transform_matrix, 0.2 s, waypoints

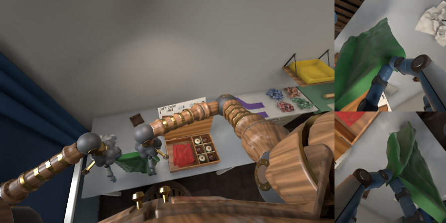R 360 36 360, 8 0 -100, 1 100 0, 0, tips 0 -9 179, 116 0 177, 0 10 179, -116 0 177. L 362 242 360, 8 0 -100, 1 100 0, 0, tips 0 12 179, 115 0 177, 0 -8 180, -115 0 177. Base. Camera 106 -11 1125, 55 -11 -83, -19 -98 0
right matrix: -0.997 0.010 0.077 0.360 0.010 1.000 -0.002 0.036 -0.077 -0.002 -0.997 0.360; gripper: 0.000; thumb: 0.000 -0.009 0.179; index: 0.116 0.000 0.177; middle: 0.000 0.010 0.179; ring: -0.116 0.000 0.177
left matrix: -0.997 0.009 0.077 0.362 0.009 1.000 -0.004 0.242 -0.077 -0.003 -0.997 0.360; gripper: 0.000; thumb: 0.000 0.012 0.179; index: 0.115 0.000 0.177; middle: 0.000 -0.008 0.180; ring: -0.115 0.000 0.177
base: 0.000 0.000 0.000

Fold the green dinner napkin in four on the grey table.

right matrix: -0.973 0.010 0.232 0.395 0.009 1.000 -0.006 0.037 -0.232 -0.004 -0.973 0.360; thumb: 0.000 0.008 0.169; middle: 0.000 -0.013 0.164; ring: -0.116 0.000 0.176
left matrix: -0.973 0.011 0.232 0.397 0.010 1.000 -0.005 0.243 -0.233 -0.003 -0.973 0.360; gripper: 0.001; thumb: 0.000 -0.004 0.170; middle: 0.000 0.016 0.163; ring: -0.116 0.000 0.176
base: 0.000 0.001 0.000
